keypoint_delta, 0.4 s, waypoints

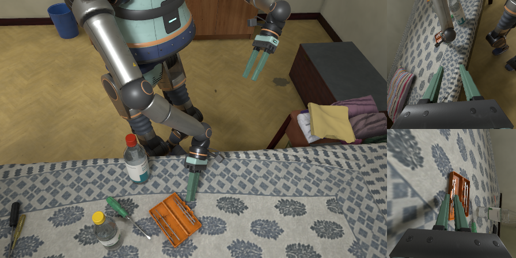R 13 856 404, -16 62 -77, -55 -71 -45, 10. L 212 592 732, -38 72 -58, -42 43 80, 40. Camera 896, 2 77 64, 100 -3 0

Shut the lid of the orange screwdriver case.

R500505492500500500500500500 L500500500500500500500500500
